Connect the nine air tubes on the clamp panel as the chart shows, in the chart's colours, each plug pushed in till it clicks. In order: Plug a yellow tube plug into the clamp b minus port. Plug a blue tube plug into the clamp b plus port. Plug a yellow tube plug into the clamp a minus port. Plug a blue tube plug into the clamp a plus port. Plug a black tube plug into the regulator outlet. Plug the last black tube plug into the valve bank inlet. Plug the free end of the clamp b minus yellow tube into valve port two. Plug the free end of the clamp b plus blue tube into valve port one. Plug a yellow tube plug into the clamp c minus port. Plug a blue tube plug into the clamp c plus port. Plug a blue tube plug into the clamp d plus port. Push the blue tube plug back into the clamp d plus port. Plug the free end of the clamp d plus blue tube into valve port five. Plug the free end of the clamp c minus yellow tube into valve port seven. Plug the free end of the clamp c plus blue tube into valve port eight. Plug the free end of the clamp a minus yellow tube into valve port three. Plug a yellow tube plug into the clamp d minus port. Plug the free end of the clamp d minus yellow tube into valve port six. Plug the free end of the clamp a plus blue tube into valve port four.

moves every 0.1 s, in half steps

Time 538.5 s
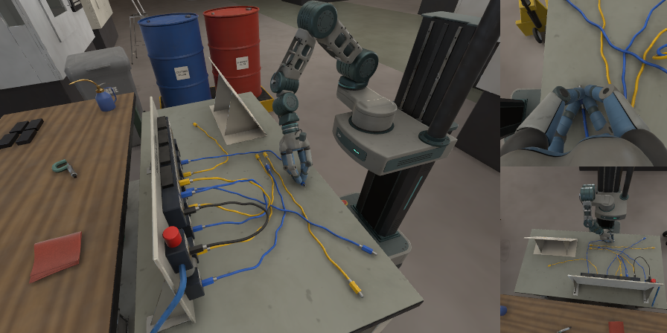C540 R537651410516578439417544534001t500492659i515500661m500511660r479500657e551541473

Rt500483500i514500497m500521497r478500500
Rt500484499i511500498m500519497r478500500
Rt500492499m500508499r489500501
Ri502500499m500499500r492500502
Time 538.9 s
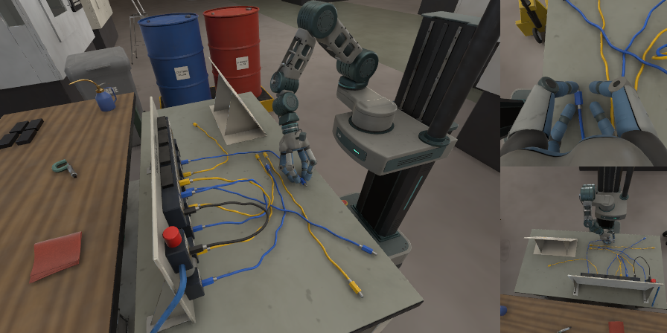C540 R537651410516578439417544534037t500474658i527500658m500530657r465500655e551541473

Ri500500499r492500502
Rr491500503
Rr490500503
hold
Rr489500504
hold
Rr488500504
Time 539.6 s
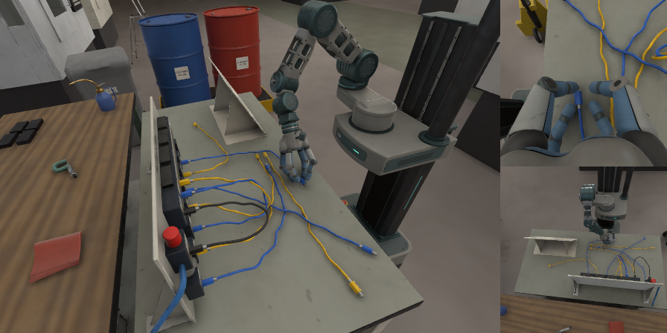C540 R537651410516578439417544534034t500474658i526500657m500527658r465500657e552540473

R502494502r487500503
R501474504r486500503
R497460516
R489456534496498499500r502500500
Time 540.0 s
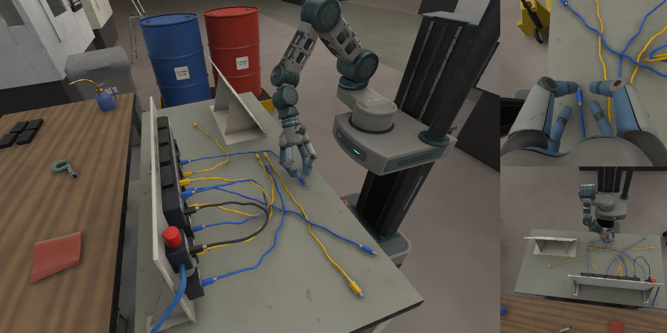C540 R536645412516578439417544534034t500474658i526500657m500527658r452500660e554537475

R482460556495496497500r512500499
R477464571495494497500r516500498e511494555
R478470567r515500498
R483476554496496499500r511500499
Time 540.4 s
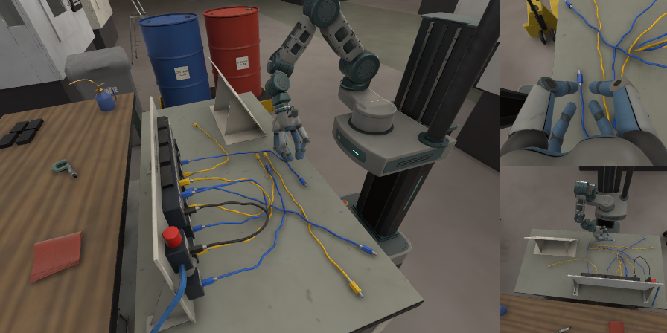C540 R532638426519575437417546531034t500474658i526500657m500527658r469500658e557535485

R488484536
R494494521498498498500
R496496509
Rr501500500
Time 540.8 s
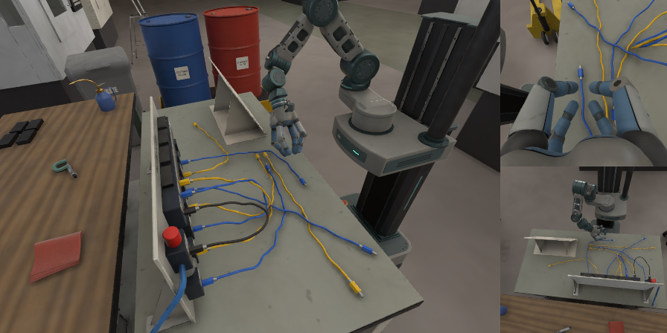C540 R531636430520574436417547529034t500474658i526500657m500527658r473500658e556535489

hold
hold
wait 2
R511510478502496500500
R520518453504494501500
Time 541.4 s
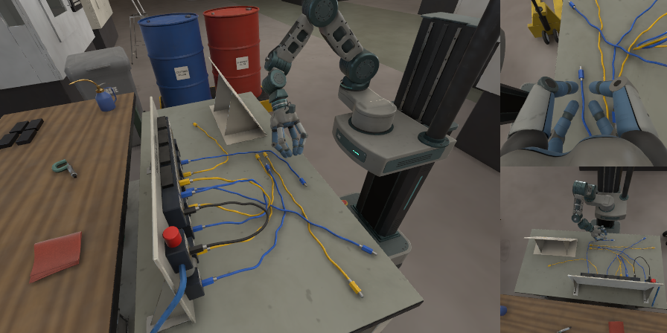C540 R532637427521575437416547528034t500474658i526500657m500527658r474500658e556536488

R528524434505492503500
R530528433505492503500
R527530440504492503500e491512453
R520532451502494500500e493518464
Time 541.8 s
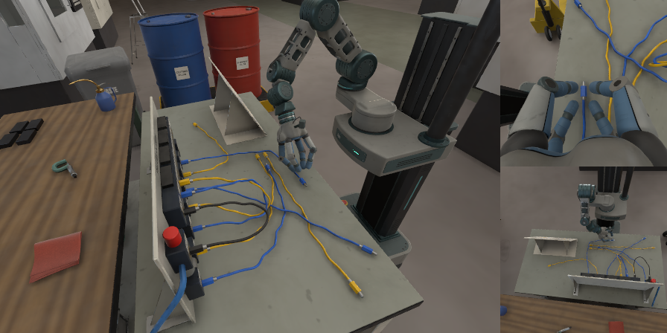C540 R538643414524577441414545524034t500474658i526500657m500527658r474500658e554537478

R512534470502498500500e489518473
R508536483
R502530492
R500522498
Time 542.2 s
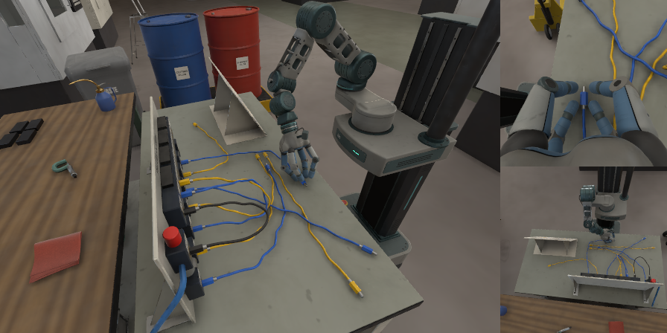C540 R539650410524578442414545524034t500474658i526500657m500527658r474500658e551541473

R500512500
hold
hold
hold
Rt500506500i495500500m500495500r505500500
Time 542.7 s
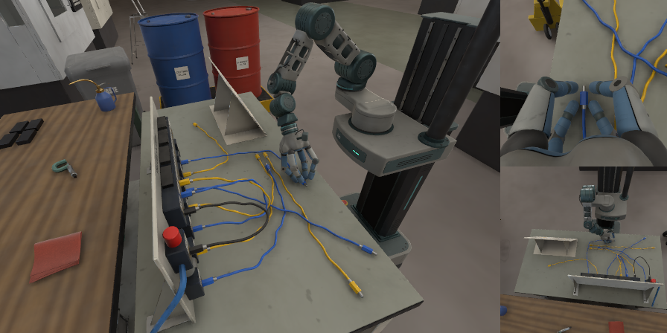C540 R539651410524578442414545524033t500474658i526500657m500526658r474500658e550542472

hold
Rt500506500i495500500m500495500r505500500
Rt500506500i495500500m500495500r506500500
Rt500506500i495500500m500495500r505500500
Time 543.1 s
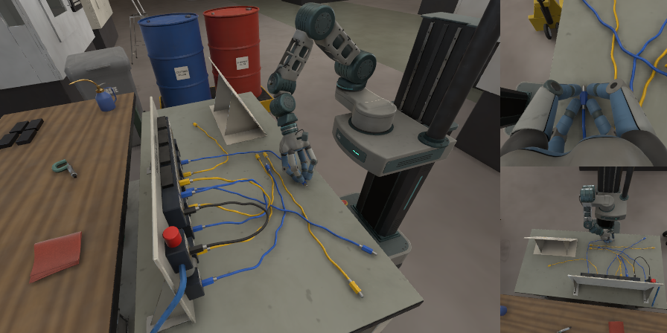C540 R539651410524578442414545524019t500483658i520500657m500520658r481500658e550542473

Rt500506500i495500500m500495500r506500500
Rt500506500i495500500m500494500r506500500
Rt500506499i495500500m500494499r506500499
Rt500506499i495500500m500493499r507500499
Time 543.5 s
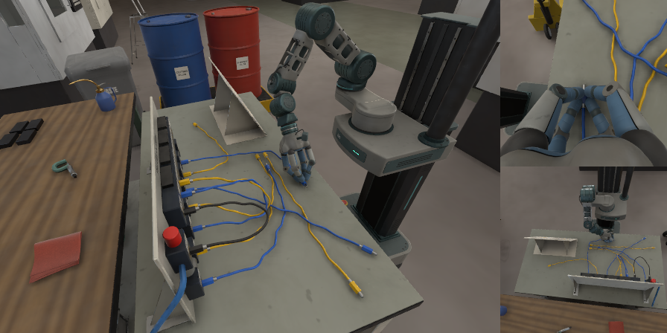C540 R539651410524578442414545524008t500490658i514500658m500517659r484500659e550542473

Rt500505500i495500500m500492499r508500499
R500502500t500504500i494500500m500492499r509500499
R500502500i493500499m500490498r510500498
Ri496500498m500493496r508500496
R500504498t500507496i491500495m500487494r513500493
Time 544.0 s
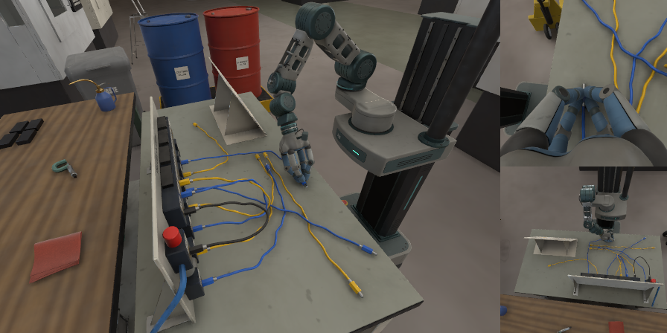C540 R539651411524578442414545524006t500491659i512500659m500516661r485500661e550542473

R500506498t500510495i486500493m500482491r518500491
R500506500t500511494i484500491m500480490r520500489
hold
R500506498
Rt500511494r520500490
hold
R500508500
Rt500510495
hold
R500506498
Rt500510494
Rt500511494
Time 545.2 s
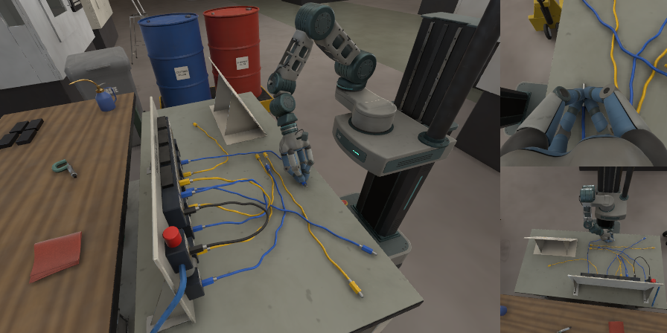C540 R539651411524578442414545524002t500493658i511500658m500515660r486500660e550542473

R500504498
R500500498
R500498498
R500496500
R500494500
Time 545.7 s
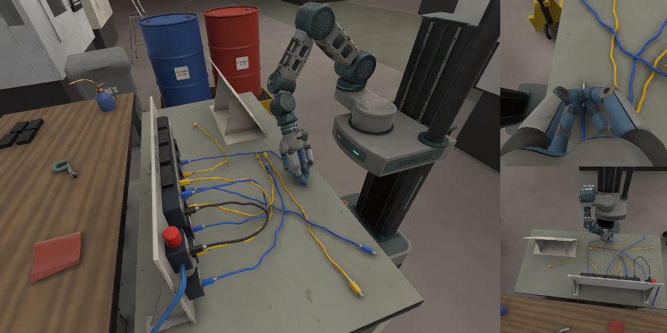C540 R539651410524578442414545524003t500493658i511500658m500515660r486500660e550541473

hold
hold
hold
Rt500517490i475500485m500471483r529500482
R500498500t500525483i464500473m500460471r541500470
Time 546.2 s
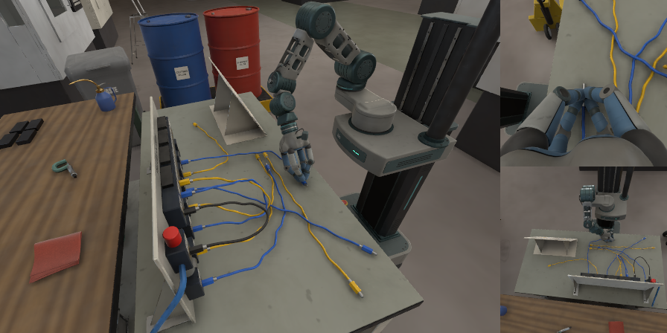C540 R539650410524578442414545524002t500494658i511500658m500515660r486500660e550541473

Rt500527480i461500468m500456466r544500465
R500496500i461500468r544500465
R500496500t500526481i461500469
R500496500
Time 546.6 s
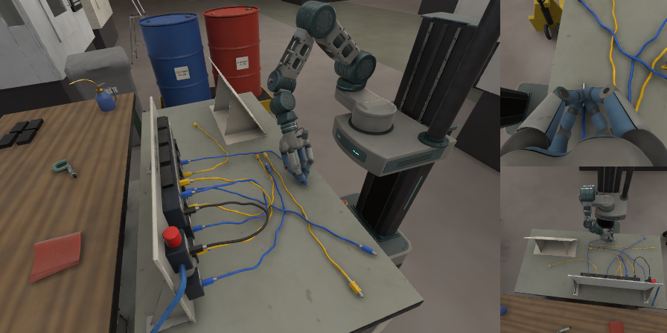C540 R539649410524578442414545524000t500495657i511500658m500514660r486500660e551541473

R500494500
R500492500
hold
hold
hold
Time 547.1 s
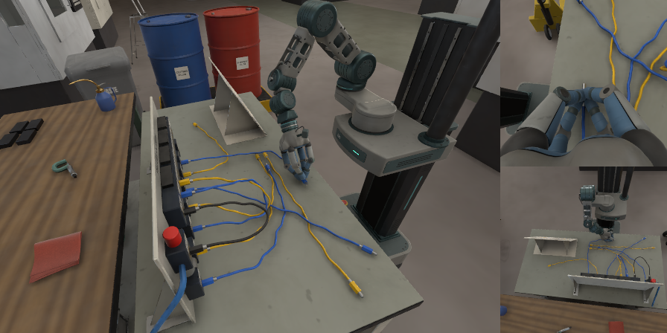C540 R539648410524578442414545524000t500495657i511500658m500514660r486500660e551540473

R493486503500510500500
R484470507500522500500
R478458510500530502500
R474454509500534502500
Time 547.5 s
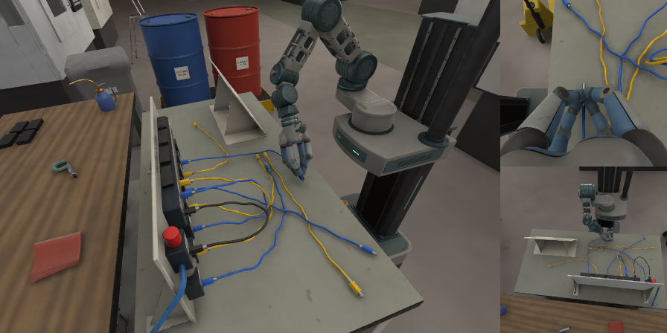C540 R537644411518578440417545533000t500495657i511500658m500514660r486500660e556536476

R474454509500538500500
R474454509500538500500
R472452508500536500500
R472452508500536500500
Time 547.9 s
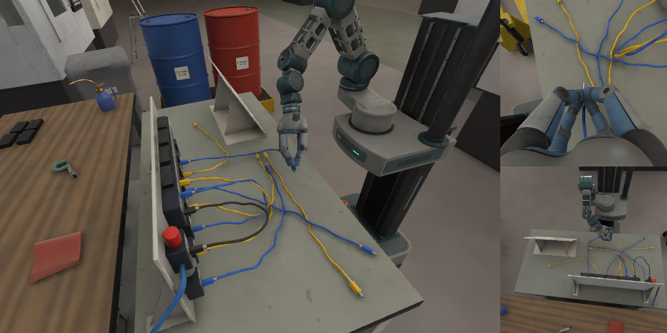C540 R530633413499578437430544556000t500495657i511500658m500514660r486500660e566529480

R472452508500538500500
R472452508500538500500
R470452508500538500500
R466450505500536500500
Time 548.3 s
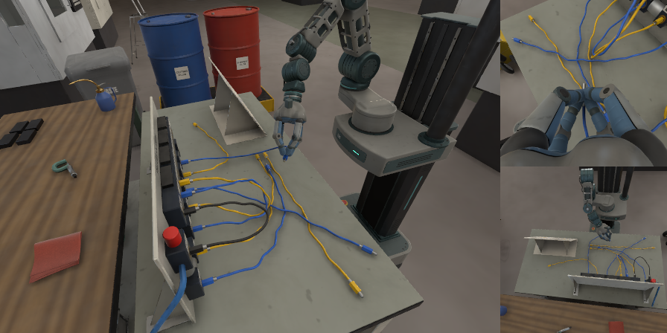C540 R523623415482578440448545573000t500495657i511500658m500514660r486500660e577523483

R457448499502536500500
R446446493502536500500
R433448486502538498500
R424450482502538498500
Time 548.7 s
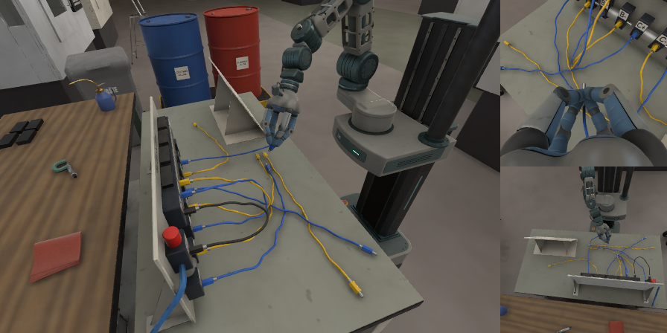C540 R512612414467579447470544584000t500495657i511500658m500514660r486500660e582521483

R414454480502538500500e481506475
R408458479502538500500r544500465
R407466476502536500500
R399476473502534500500
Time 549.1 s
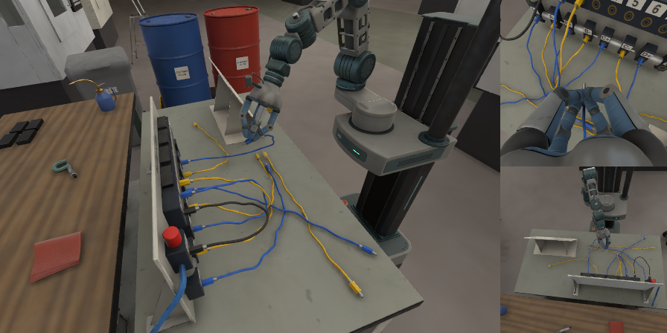C540 R493603410456579459494543590000t500495657i511500658m500514660r486500660e575523477

R396484472502534498500
R397486472502532500500
R397490472502530500500
R398494472502528500500
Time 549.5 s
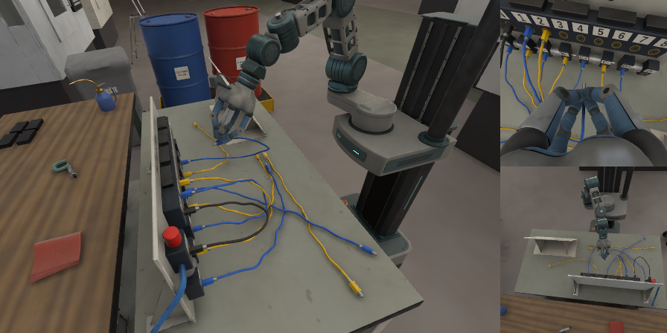C540 R471600405449581471515542589000t500495657i511500658m500514660r486500660e560527466

R400498471502528500500
R408502472502524500500e429542440
R435512480500516502500
R463518492500508502500
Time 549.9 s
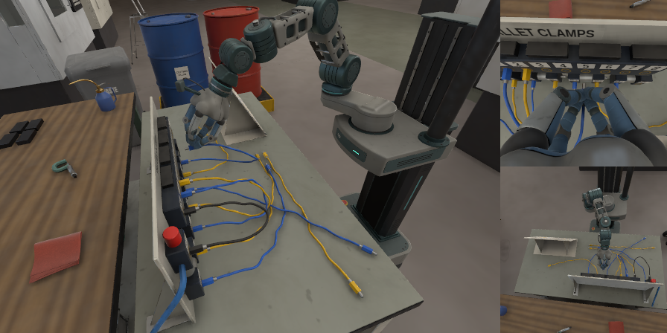C540 R453601399445581480531542586000t500495657i511500658m500514660r486500660e546535454

R484516499502504502500
R490512498
hold
hold
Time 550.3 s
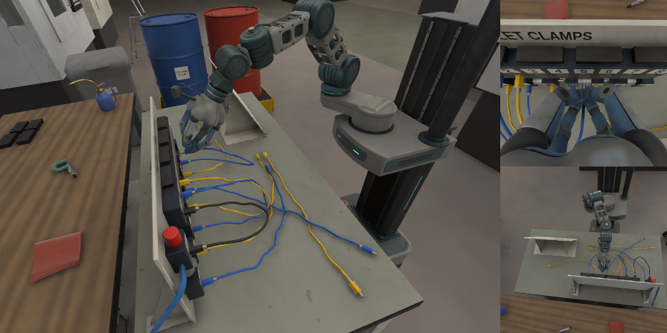C540 R450603399444581482532541585000t500496657i511500658m500514660r486500660e543536452

R500500500500500500500
hold
hold
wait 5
R488500498500498500500
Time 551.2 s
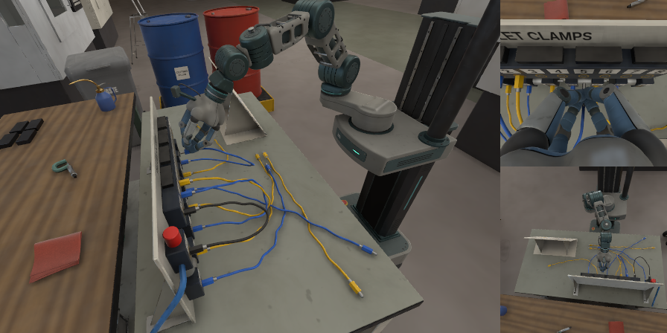C540 R450603399444581482532541585000t500496657i511500658m500514660r486500660e543536452

R478498495500494500500
R477500493
R481498494
R483498492500498500500
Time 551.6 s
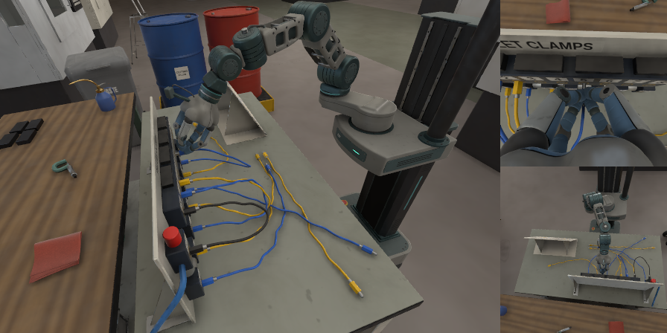C540 R446603398445581480530541586000t500496657i511500658m500514660r486500660e540538451

R483500494
hold
hold
hold
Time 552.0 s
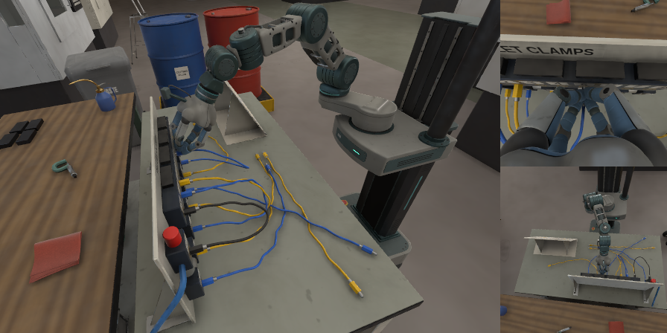C540 R445603397446582480529541586000t500496657i511500658m500514660r486500660e538539450

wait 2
R486500497
R481500494
R477498493500500500500
R477498493500500498500
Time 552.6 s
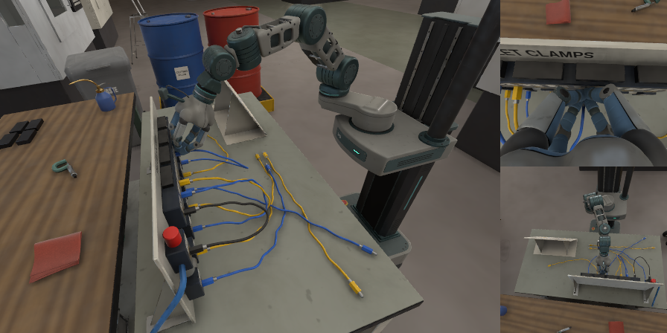C540 R444603397447582481530540587000t500495657i510500658m500514660r486500660e537539449

R477498493497500504500
R479498494496500511500
R481500494492500519500
R482500496491500525500
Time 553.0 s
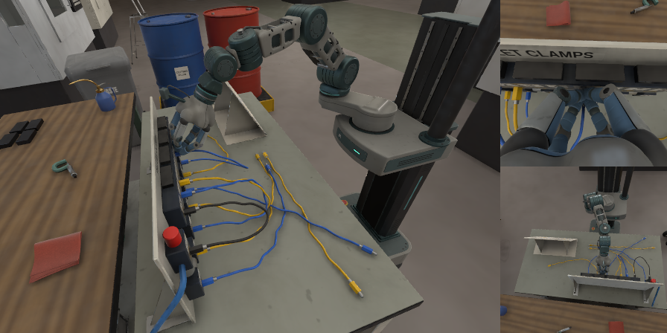C540 R444603397443580479529542586000t500495657i510500658m500514660r486500660e538539450

R486500497490500529500
R488500498490500527500
R492500498492500519500
R494498499
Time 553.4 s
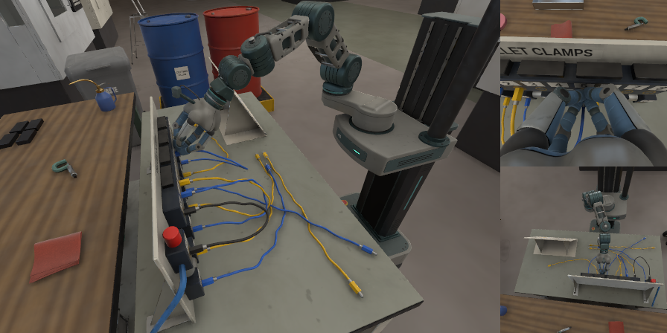C540 R444603397433570475522551583000t500496657i511500658m500514660r486500660e544538453

R494498499
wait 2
R494498499t500521484i465500473m500460470r540500469
Rt500505494i483500487m500479485r521500485
R496498499t500486500i507500497m500503495r497500495
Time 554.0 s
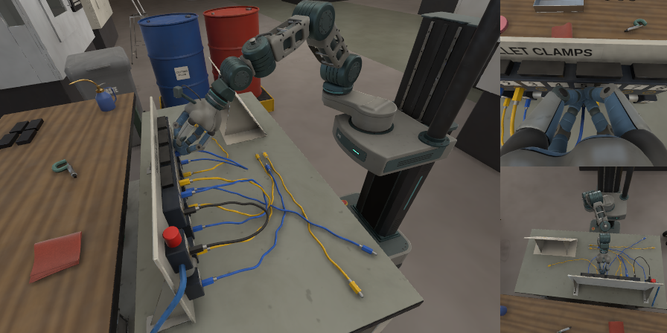C540 R444603397432569475521551583002t500494656i512500657m500515659r485500659e544538454

R498498502t500478503i515500500m500511498r488500498
R502500502t500481502m500512499r487500499
R505498503i513500503m500511501r487500500
R502494500t500491501i510500502m500504500r495500500
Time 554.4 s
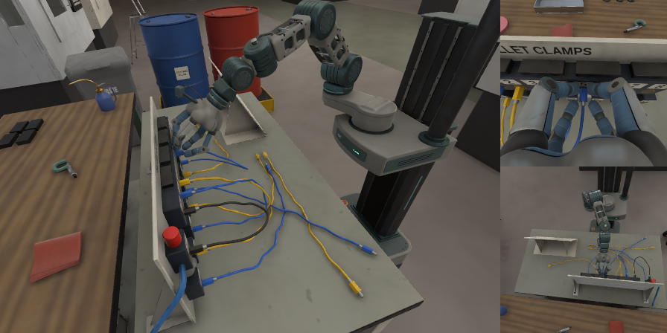C540 R445603398431568475521552583032t500476656i522500656m500527657r472500657e545537454

R504490501t500493501i510500502r500500501
R510482502i509500502m500499500r502500500
R515476505t500498501i503500501
R523468507t500506498i491500497m500492497r507500496
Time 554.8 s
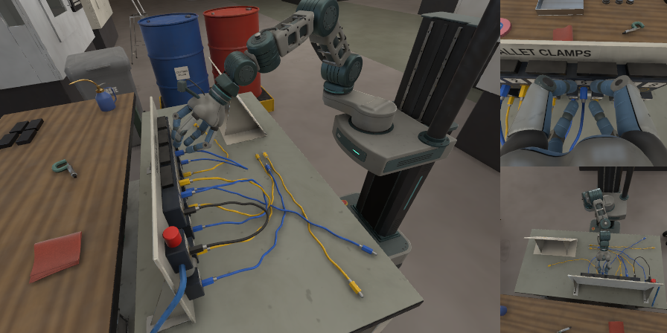C540 R447599398431568475521552583036t500471658i529500658m500527657r473500657e547536455

R530458512t500513495i479500492m500483493r516500493
R532458531500508498500t500499500i499500500m500501500r499500500
R534464552503516496500t500496502m500507503r494500503
R536464563503520496500i510500504
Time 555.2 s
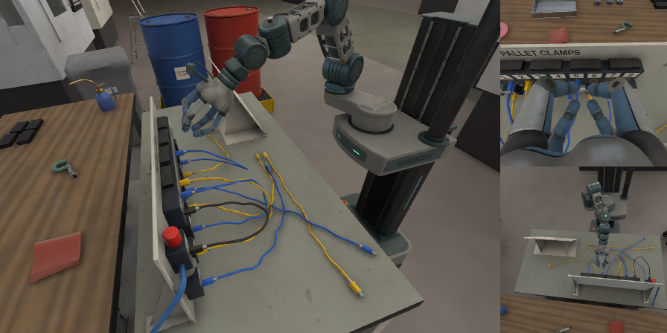C540 R454591406430569480527551581031t500474657i523500656m500524656r476500656e554530460

R537462569501522496500
R536464563501520494500
R530472553501516496500
R516484530501510496500
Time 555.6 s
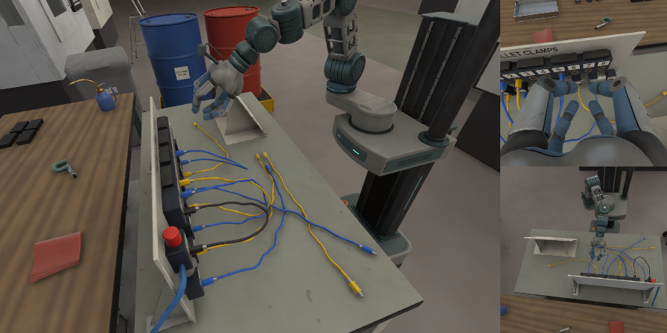C540 R460584418430570488537551578034t500473657i526500657m500526658r474500657e562525466

hold
hold
hold
hold
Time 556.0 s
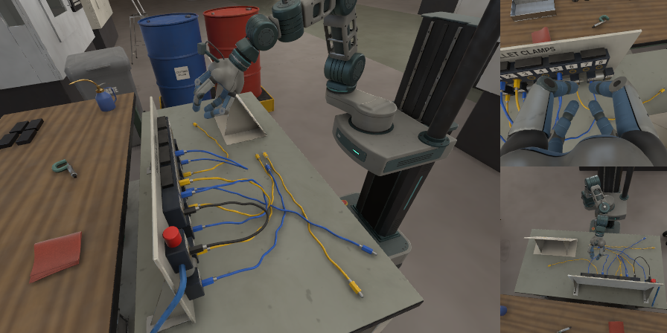C540 R461584419430571490539550577034t500473657i526500657m500526658r474500657e563525466

R500500502
R495500503500502500500
R490500510500504500500
R480500516500506500500
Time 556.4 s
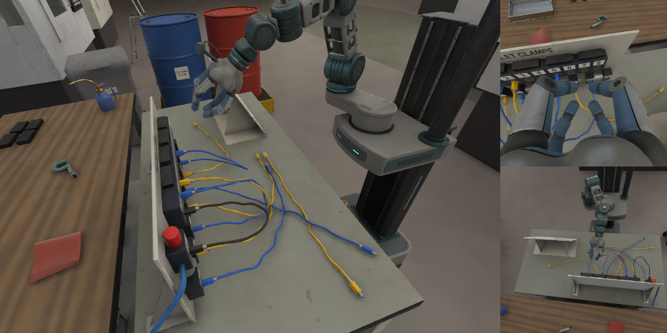C540 R460584420430571491541550576034t500473657i526500657m500526658r474500657e562525466

R472502525500510500500
R466502534500514500500
R461502539500516500500e471500492
R456500544500518500500e467498491
